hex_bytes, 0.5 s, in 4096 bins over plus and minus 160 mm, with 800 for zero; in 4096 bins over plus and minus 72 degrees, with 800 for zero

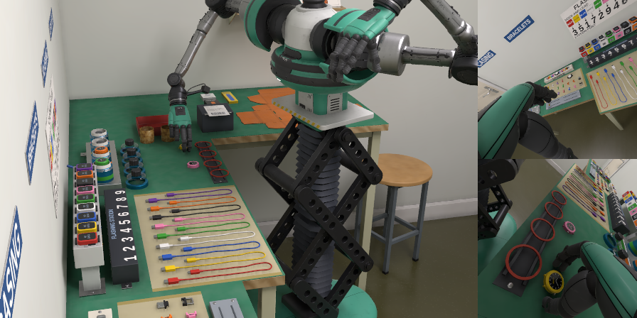R -182 820 2033, 0 100 0, 19 0 -98, 52, tips 15 13 124, 23 80 125, 7 80 125, -10 40 66, -21 39 60. L 247 355 1303, 0 100 0, 88 0 47, 96, tips 15 12 123, 21 -106 124, 4 -106 125, -13 -107 122, -28 -104 102. Base. Camera 1634, 0 39 92, 100 0 0

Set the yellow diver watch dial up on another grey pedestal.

80080080080080080096E7FD85D8017FC7A88038017A47FF800800800800800800800800800800800800000800800800800800800800800800800800800800800800800800800
